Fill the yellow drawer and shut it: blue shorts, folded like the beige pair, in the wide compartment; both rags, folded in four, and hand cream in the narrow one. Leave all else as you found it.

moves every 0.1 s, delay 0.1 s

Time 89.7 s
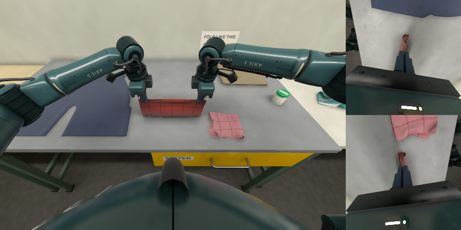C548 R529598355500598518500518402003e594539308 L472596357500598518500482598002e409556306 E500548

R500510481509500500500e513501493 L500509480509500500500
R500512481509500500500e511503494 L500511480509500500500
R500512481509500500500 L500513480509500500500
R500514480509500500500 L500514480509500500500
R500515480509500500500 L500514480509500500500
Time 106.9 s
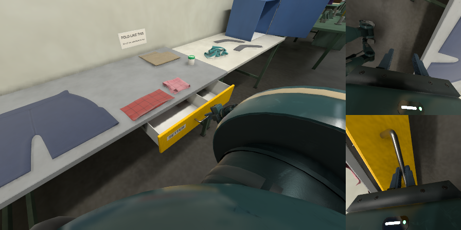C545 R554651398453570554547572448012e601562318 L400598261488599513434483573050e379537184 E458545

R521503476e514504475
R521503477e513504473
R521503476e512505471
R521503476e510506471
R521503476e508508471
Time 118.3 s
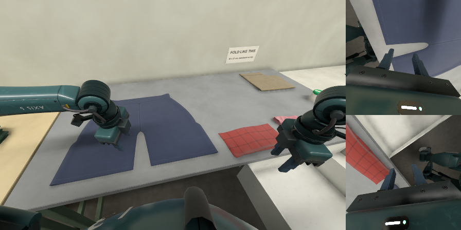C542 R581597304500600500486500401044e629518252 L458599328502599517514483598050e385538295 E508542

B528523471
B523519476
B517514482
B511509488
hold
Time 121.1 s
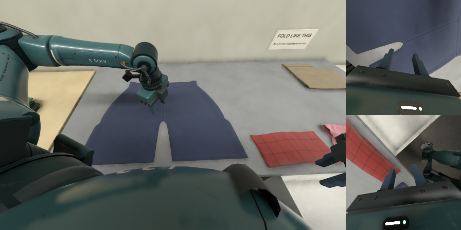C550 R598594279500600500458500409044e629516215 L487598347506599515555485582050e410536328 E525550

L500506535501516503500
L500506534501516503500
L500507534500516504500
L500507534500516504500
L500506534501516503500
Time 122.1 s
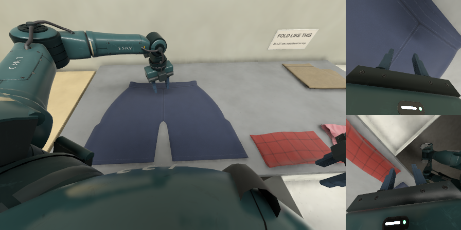C550 R598594279500600500458500409044e629516215 L487605385500599512594495535050e427538337 E525550

L499514535500513502500
L499517534500512501500
L499517534500511501500
L499516534500511501500
L499515532500511502500
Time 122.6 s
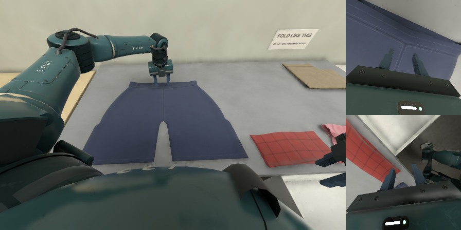C550 R598594279500600500458500409044e629516215 L487612404500599511599499513050e443545340 E525550

L499510520500507501500
L500504508
hold
hold
hold
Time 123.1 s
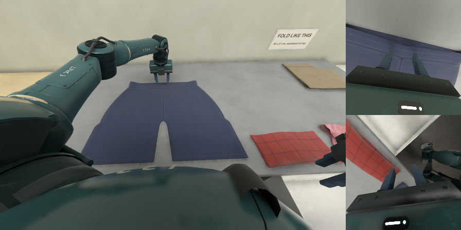C550 R598594279500600500458500409044e629516215 L487615411500599510600500504050e451548340 E525550

R501500500500501500500
R503500499500502500500
R507499498501505500500
R511498497501508500500
R515498496502511500500e500502486
R517499495502513501500e500503483
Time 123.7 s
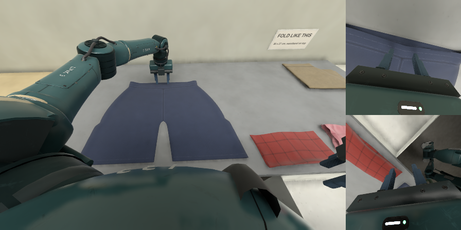C550 R601594279500600501452501412044e629517212 L487615411500599510600500505050e451548340 E525550

R519499493503516502500e500507479
R520500491503518502500e500511476
R521501490503520503500e500515473
R520503490503522504500e499518474
R519506490504524506500e498522473
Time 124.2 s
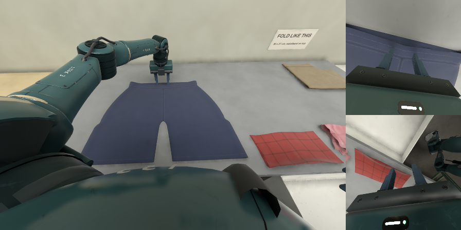C550 R611594275498600506428503431044e629522200 L487615411500599510600500505050e451548340 E525550

R516509491504524508500e497525474
R512512492504524510500e496531477
R506515495503524511500
R500518499503524513500e495539484
R493521504502523515500e494546489
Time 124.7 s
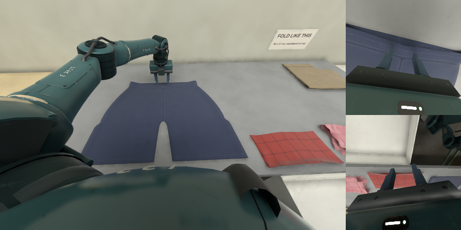C550 R618600271485597518404490473044e627541185 L487615411500599510600500505050e451548340 E525550

R486522511502521516500e494548498
R478521520502518518500e493550505
R469521525501516519500e492551514
R460518533501513520500e491550523
R453513539500509519500e490547532
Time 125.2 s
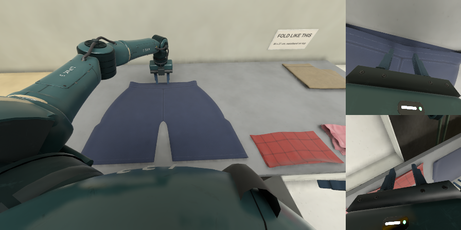C550 R609610278465589528408462504044e624563188 L487615411500599510600500505050e451548340 E525550

R444507543498506519500e489544542
R436501544497503518500e488538549
R429495543495499517500e487531555
R422489542494496515500e485524563
R420484537493493511500e483514566
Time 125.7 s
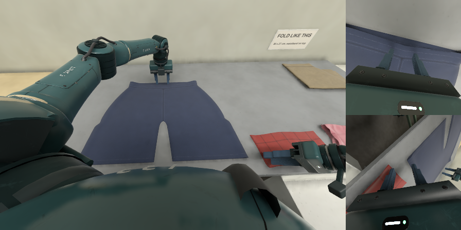C550 R577613300439574528426434515044e618585211 L487615411500599511600500505050e451548340 E525550

R418480530493491507500e481506568
R420478522493490503500e479497567
R422477514493489499500e477489566
R427479507494489495500e475481562
R433483500495489491500e473475559
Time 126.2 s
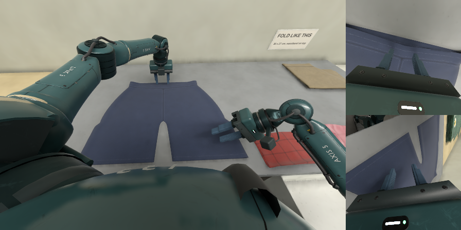C550 R535603315429570506431429513044e607586247 L487615411500599510600500505050e451548340 E525550

R439487495496489488500e471471554
R447491492497491486500e470467548
R455495489498493484500e469465542
R463499488500494483500e469464536
R470503489502495482500e468464531
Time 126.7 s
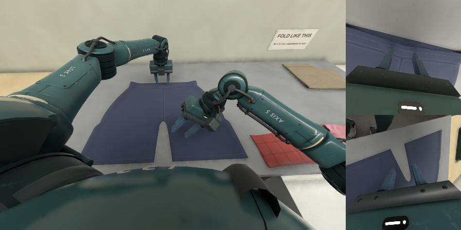C550 R504597312447584489415447504044e592570275 L487615411500599510600500505050e451548340 E525550

R478505490503497482500e471466524
R484506491503498483500e473468519
R489507494504498484500e474471515
R493507496505499485500e477475511
R496506497505500487500e480477508
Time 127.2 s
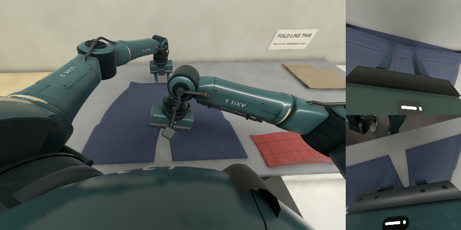C550 R493600307478597491403477496044e576552288 L487615411500599510600500505050e451548340 E525550

R498505498504500489500e481481506
R499505499504500491500e485485504
R500504500503500493500e487487503
R501502500502500495500
R500501500501500497500
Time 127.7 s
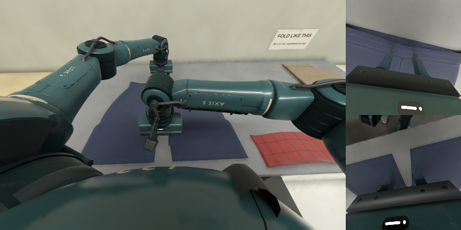C550 R492603306497600499400497495044e566543291 L487615411500599510600500505050e451548340 E525550

R500500500501500499500
hold
hold
hold
R500507500500500500540
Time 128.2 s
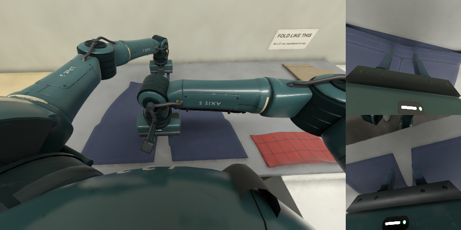C550 R492603306500600500400500495044e565542291 L487615411500599510600500505050e451548340 E525550

R500513500500500500540
R500516500500500500540
R500516500500500500540
R500516500500500500540
R500516500500500500538
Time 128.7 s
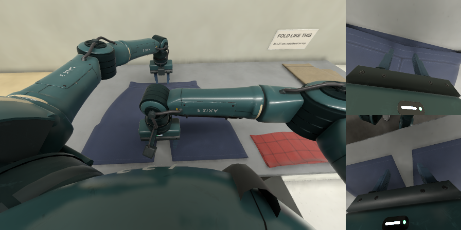C550 R492610306500600500400500495077e565545291 L487615411500599510600500505050e451548340 E525550

R500515500
R500514499
R500509500
hold
R500500500
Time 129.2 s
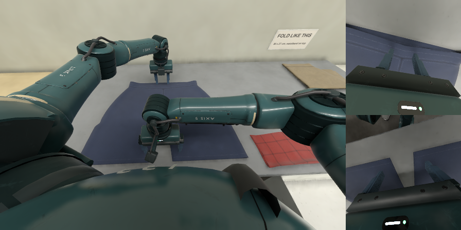C550 R492616306500600500400500495110e564549291 L487615411500599510600500505050e451548340 E525550

hold
R500501500 L500501500500500500506
R499505499 L501504500
R499510498 L501508501
R499512497 L501511502
R499512498 L501511502
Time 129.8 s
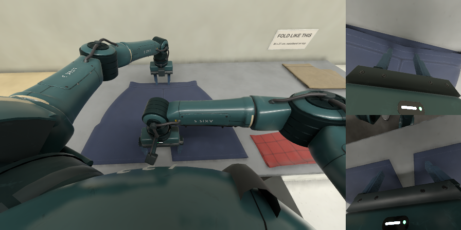C550 R491620305500600500400500495110e564550291 L487618411500599510600500505056e453550340 E525550

R499510499 L501509502
R499508500 L500508501
R500507500 L500507500
R500507500 L500507500
R500507500 L500510500
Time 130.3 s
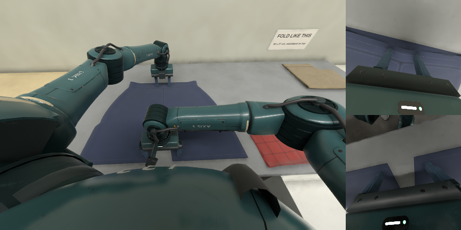C550 R491624305500600500400500495110e563552291 L488621412500599511600500505056e455552340 E525550

R500508500 L499512500
L499513500
hold
hold
R501508500499500500490 L500513500499501500490
R501508500499500500490 L500513500499501500490
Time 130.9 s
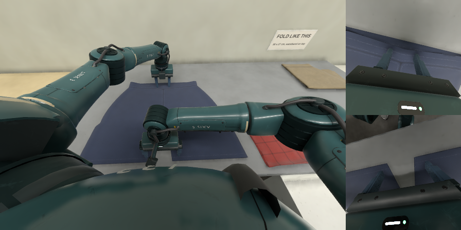C550 R491624306500600501400500495110e563553291 L488621412499599511600500505056e456552340 E525550

R500508500499500500490 L499513500500500500490
R500508500499500500490 L499513500500500500490
R500508500499500500490 L498513500499500500490
R501508501499500500490 L499513500499500500490
R501508501499500500490 L499513500499500500490
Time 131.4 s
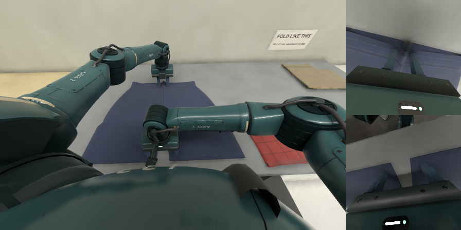C550 R491624306500600501400500496091e563553291 L488621412499599511600500504035e457552340 E525550

R501508500499500500490 L499513500500500500490
R501508500499500500490 L499513500500500500490
R501508500499500500490 L498513500500500500490
R501508500499500500490 L498513500499500500492
R501508500499500500490 L499513500499500500494
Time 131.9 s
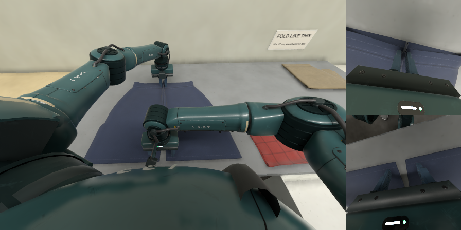C550 R491624306500600501400500496063e563553291 L488621412500599511600500505010e456552340 E525550

R501508500499500500490 L499513500499500501495
R501508501499500500490
R501508501499500500490
R501508500499500500490 L499513499500500500500
R501508500500500500490
